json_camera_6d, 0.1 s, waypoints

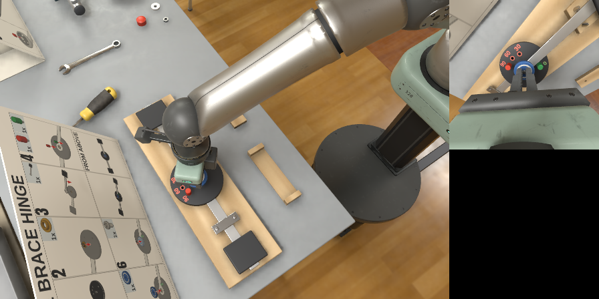R -60 52 786, -1 43 90, 13 -90 42, 8. Camera 791, 1 -43 -90
{"arm": {"position": [-0.060, 0.052, 0.786], "rotation": [-0.992, -0.119, 0.048, 0.128, -0.897, 0.423], "gripper": 0.008}}

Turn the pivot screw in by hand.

{"arm": {"position": [-0.060, 0.054, 0.786], "rotation": [-0.690, -0.657, 0.303, 0.724, -0.623, 0.297], "gripper": 0.000}}
